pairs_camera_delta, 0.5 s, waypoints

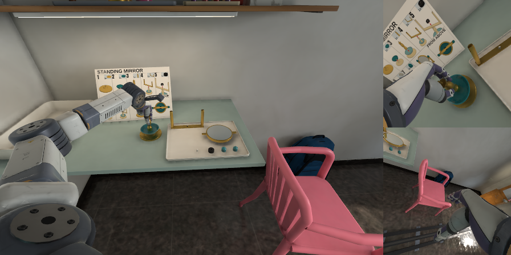R 434 183 199, 0 81 59, 44 -53 72, 96, tips 15 -12 123, 21 106 124, 4 106 125, -13 107 122, -28 104 102. L -218 -34 861, -1 81 59, 4 58 -81, 18, tips 17 -30 124, 23 -63 125, 6 -63 125, -10 -40 58, -22 -41 53. Base. Head 36 36. Camera 569, 0 -81 -59

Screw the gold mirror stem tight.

R: position x=+0 y=+0 z=+0 rotation rx=+0.0 ry=+0.0 rz=+0.0 thumb thumb_x=+0 thumb_y=+0 thumb_z=+0 index index_x=+0 index_y=+0 index_z=+0 ring ring_x=+0 ring_y=+0 ring_z=+0 | L: position x=-1 y=-1 z=+1 rotation rx=+0.0 ry=+38.9 rz=+27.9 grip=-15 thumb thumb_x=-3 thumb_y=-11 thumb_z=-3 index index_x=-1 index_y=+4 index_z=-2 middle middle_x=+0 middle_y=+5 middle_z=-1 ring ring_x=+0 ring_y=+0 ring_z=-1 little little_x=+0 little_y=-1 little_z=-2 | base forward=+0 left=+0 turn_left=+0.0 | head pan=-0.1 tilt=+0.0
